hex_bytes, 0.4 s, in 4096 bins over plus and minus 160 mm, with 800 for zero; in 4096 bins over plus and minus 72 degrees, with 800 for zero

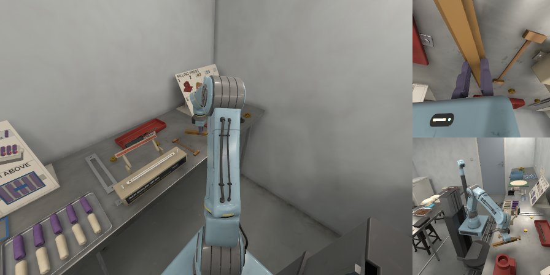R -30 485 661, 0 100 1, -21 1 -98, 18. Base. Camera 550, 0 62 78, 100 0 0

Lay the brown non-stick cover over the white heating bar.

684B2B56F7FC7FC514FFF800800800
